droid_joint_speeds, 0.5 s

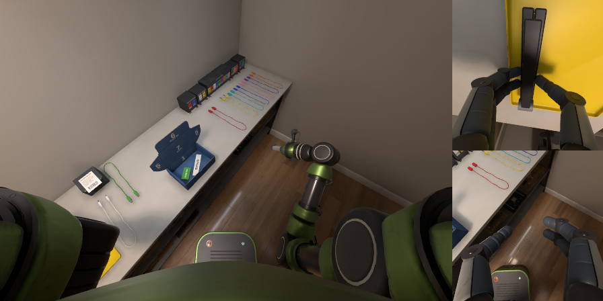R joints 22 -4 126 52 -97 69, 529 -267 1095, 67 0 -74, 2 -100 3, 50, tips 0 -34 146, 12 33 147, -12 33 146. L joints 83 27 51 -22 -106 -28, 101 728 841, -3 14 -99, -60 -79 -9, 20, tips 0 20 144, 12 -18 146, -12 -17 146. Torso joints 747. Base. Head 0 58. Camera 101 4 1739, 53 0 -85, 0 -100 0

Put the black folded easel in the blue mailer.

[-0.01, 0.00, 0.00, -0.01, 0.00, 0.01, 0.60, 0.000, 0.000, 0.000, 0.000, 0.000, 0.000, 0.000, 0.000, 0.000, -0.05, -0.27, 0.69, -0.11, -0.12, -0.05, 0.96, 0.000, 0.000, 0.000, 0.000, 0.000, 0.000, 0.000, 0.000, 0.000, 0.000, 0.000, 0.000, 0.000, 0.00, 0.00]
